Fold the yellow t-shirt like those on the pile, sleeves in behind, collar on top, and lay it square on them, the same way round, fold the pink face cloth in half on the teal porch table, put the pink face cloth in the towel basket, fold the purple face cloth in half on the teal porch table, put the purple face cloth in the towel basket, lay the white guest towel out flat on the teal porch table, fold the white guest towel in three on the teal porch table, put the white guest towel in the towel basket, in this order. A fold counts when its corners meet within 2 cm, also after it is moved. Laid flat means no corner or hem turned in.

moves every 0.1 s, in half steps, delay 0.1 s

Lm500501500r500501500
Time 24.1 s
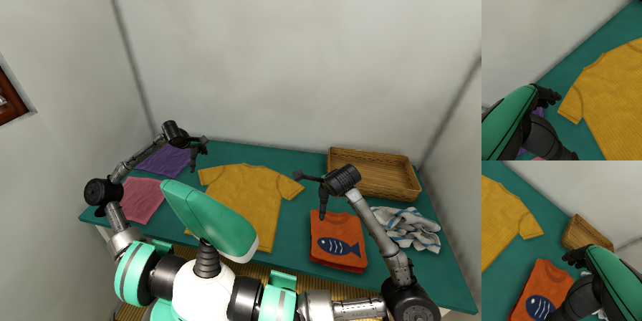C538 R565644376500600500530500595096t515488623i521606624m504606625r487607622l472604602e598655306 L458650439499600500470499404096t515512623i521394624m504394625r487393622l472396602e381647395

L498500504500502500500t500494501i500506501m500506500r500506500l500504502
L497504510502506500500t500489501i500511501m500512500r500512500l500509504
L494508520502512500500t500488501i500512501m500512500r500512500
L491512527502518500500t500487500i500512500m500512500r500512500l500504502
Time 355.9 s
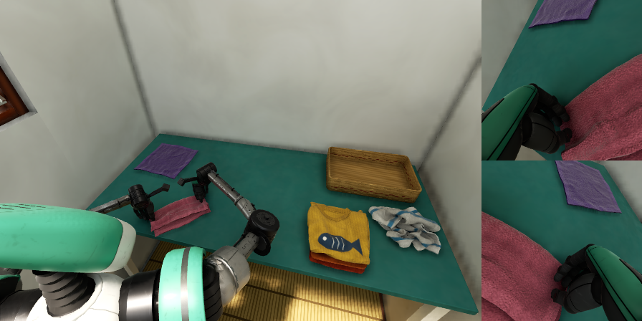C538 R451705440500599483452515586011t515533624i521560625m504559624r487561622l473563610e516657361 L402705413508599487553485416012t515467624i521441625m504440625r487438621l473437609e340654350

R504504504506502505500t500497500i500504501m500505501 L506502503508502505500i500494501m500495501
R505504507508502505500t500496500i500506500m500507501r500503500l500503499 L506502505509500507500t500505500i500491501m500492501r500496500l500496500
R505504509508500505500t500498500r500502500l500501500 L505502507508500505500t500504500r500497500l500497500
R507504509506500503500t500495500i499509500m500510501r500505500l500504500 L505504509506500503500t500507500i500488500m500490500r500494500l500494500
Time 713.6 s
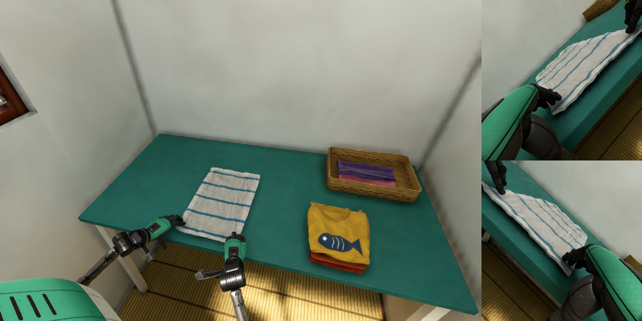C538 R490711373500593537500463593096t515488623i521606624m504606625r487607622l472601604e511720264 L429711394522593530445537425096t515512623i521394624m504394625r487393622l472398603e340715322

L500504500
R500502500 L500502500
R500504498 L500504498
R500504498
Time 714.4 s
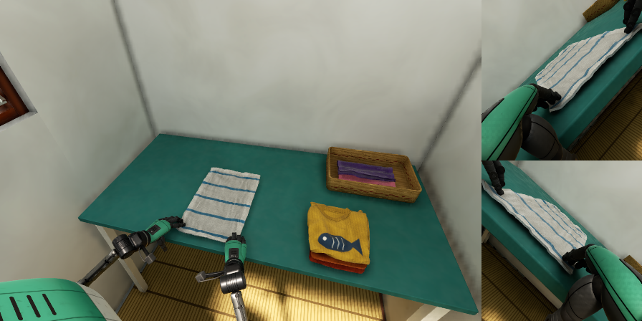C538 R490712373500592540500460592096t515488623i521606624m504608625r487607622l472601604e510721261 L429713393524592533446540426096t515512623i521393624m504392625r487393622l472398603e339716320

R497506492510500501500 L497506490509500493500m500502501
R495506491512500501500m501498501 L497506488509500493500i500502501m500503501
R495506489514500499500m501497501 L497506488509500493500
R497506488514500499500i500499501 L497506488511500493500
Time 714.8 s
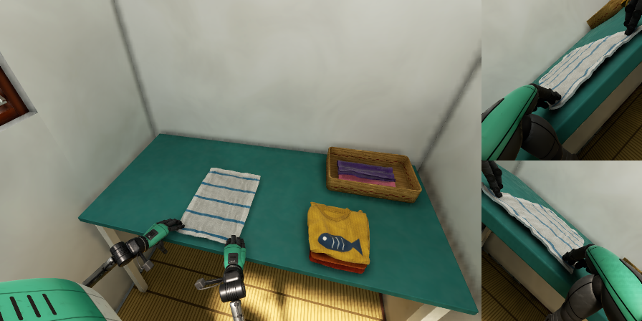C538 R489714371500587549500451587096t515488623i521606624m504608625r487607622l472601604e508723254 L428714391528588539449548429096t515512623i521394624m504393625r487393622l472398603e336718314

R495506488514500499500 L495508488513500491500m500503500
R495508489516500501500 L495508488513500491500
R493508489516500501500m500498500 L497508488513500491500i501501500
R495510488516500499500 L497508488513500489500
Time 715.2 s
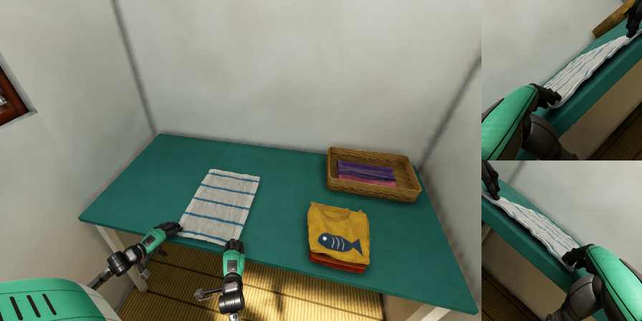C538 R488715369500581558500442581096t515488623i521605624m504606626r487607622l472601604e506725246 L428715389534581547452558434096t515512623i521395624m504394625r487393622l472398603e333720306

R495510489518500500500 L497508486513500489500
R495510489518500500500 L497508486515500489500m500501501
R495510489516500499500 L497510488515500491500
R495510489516500499500 L497512488513500491500i499500500
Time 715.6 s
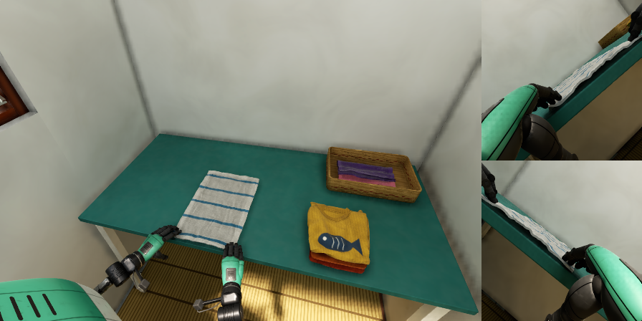C538 R488717367500573568500432573096t515488623i521606624m504606625r487607622l472601604e501726238 L427717386540573555457568441096t515512623i522395624m504394626r487393622l472398603e333723296

R495510489516502501500 L497512488513500489500i499499500
R497510492516502501500 L497512490513500491500
R497510492516500499500 L499512490513500491500m501502500
R497510494516500499500m499498500 L499508490511500491500
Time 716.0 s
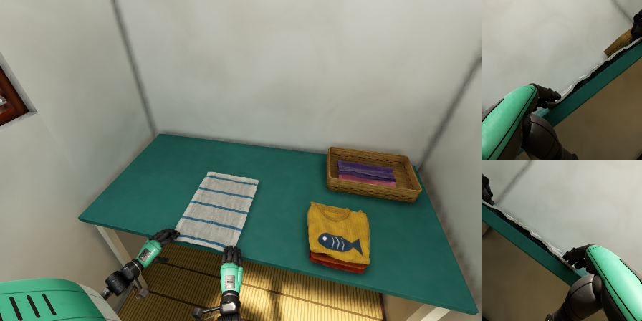C538 R487718365500564577500423564096t515488623i521606624m504607625r487607622l472601604e496727232 L427718384545564562462577448096t515512623i521393624m504393626r487393622l472398603e335726287

R497510494514500501500 L499508490511500493500
R497508494512500501500 L499508492511500493500m500503500
R497508494510500499500 L499508494509500493500m500503500
R496506496510500499500 L498508496507500495500i500502500m500504500
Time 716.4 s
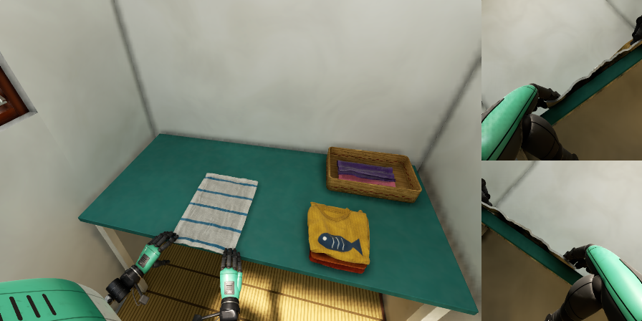C538 R486720364500556583500417556096t515488623i521607624m503607625r487607622l472601604e491728228 L427719382549556567467583455096t515512623i521393624m504393625r487393622l472398603e338727279

R496506498508500501500m501497501 L500508496507500495500i501502501
R498504498504500500500 Lm500504501
Ri500498500
Ri500497501 L500502500i500503501m500505501
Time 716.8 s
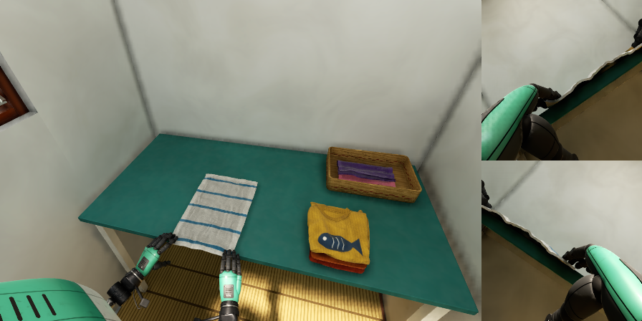C538 R485720364500553585500415553096t515488623i521606624m504607625r487607622l472601604e490728227 L427720382550552569469585458096t515512623i521393624m504392625r487393622l472398603e340728276

Ri500496501m500496501 Lm500505501
Ri500494502 Li500503501
R500500502t500502501i500491503m500493501r500497500l500502499 Lt500498501i500505502m500508501r500502500l500501501
R500500504i500490503 L502500502i500506502m500509501
R500498504t500504501i500495502m500494500r500496500l499500500 L502498502t500493502i500507502m500503501r500504500
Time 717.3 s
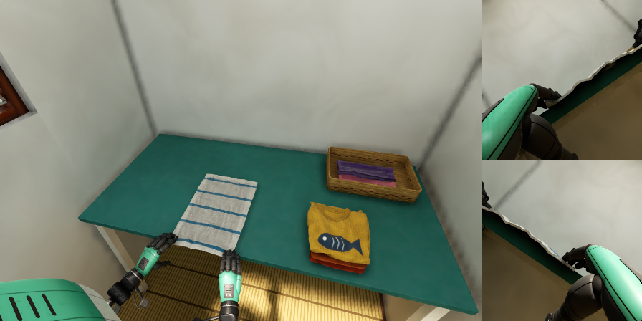C538 R485720364500552585500415552096t515489623i521602625m504605626r487604622l472602603e490728227 L427720382550552569469585458096t515511623i521395625m504394625r487395622l472398604e340728276

R500500504t500508502i500496501m500499500r500494500l500496502 L502500504t500488503i500507502m500502501r500506500l500503502
R502500504t500503501i500499500r500500499l500499500 L502500504t500498501i500499500m500504500r500503500l500502501
R501498506t500502500r500497500l500498501 L504500504t500500499r500502500
R501496506t500507501i500497501m500497500r500497500l500498501 L503498506t500500499r500503500l500502501
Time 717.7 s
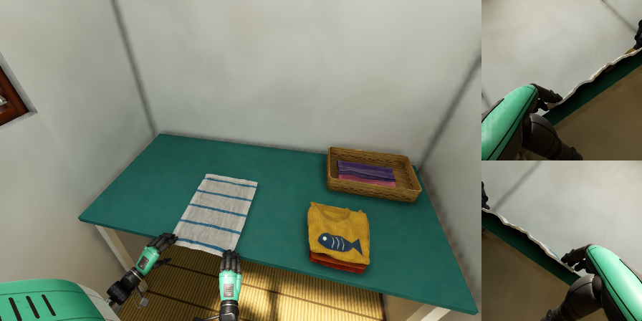C538 R486719364500553585500415553093t515494625i521601625m504604625r487601622l472600604e490728228 L427719382550552569469585458093t515505625i521397625m504397625r487400622l472401605e340728277

R500496504t500502500i500496500l500502499 Lm500505500
R500494504t500502499i500495500m500495500r500496500l500501500 L502496504t500496500m500505500r500504500
Rt500501499m500495500 L502494502m500505500r500503500l500502501
R500496504i500495500m500495500r500496500l500495503 L502494502t500496500m500505500r500505500l500503501
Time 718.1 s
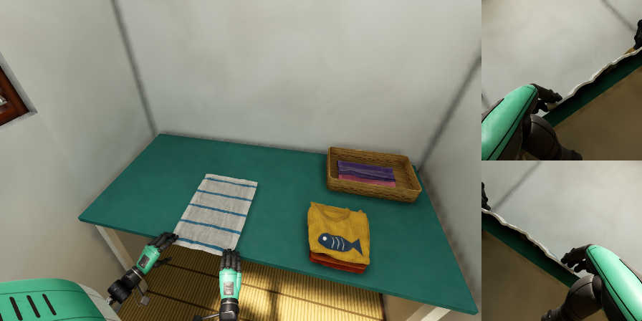C538 R486718365500553585500415553085t515499625i521598625m504599625r488596622l472601604e490728229 L428718383550553569469585457087t515501625i521397625m504401625r487404621l472403606e340728278

R500494504t500503500i500495500m500495500r500497500l501493503 L502496502m500505500l500503501
Rt500504500i500495500m500495500r500495500l501493503 L502496502t500496500m500505500r500505500l500502501
R500496502t500504500i500495500m500495500l500499501 L502496502m500506500l500502501
R500496502t500505500i500494500m500495500r500495500l500496502 L502494502t500496500r500505500l500504502
